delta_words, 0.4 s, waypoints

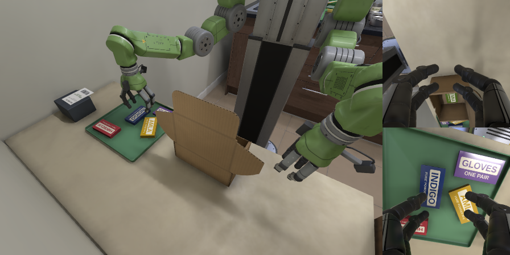R -222 455 584, 1 100 0, 94 0 -34, 65, tips 18 -40 146, 18 40 146, -18 40 146, -18 -41 147. L 244 393 246, -15 98 14, -70 0 -72, 25, tips 18 21 147, 18 -21 146, -18 -21 146, -18 21 146. Base. Camera 542, -1 71 70, 100 2 0

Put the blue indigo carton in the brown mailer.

R left 36 down 8 away 22 cw 11 open 1t500500500i500500500r500500500 L right 0 tipaway 0 open 1t500500500i500500500m500500500r500501500 B500500500
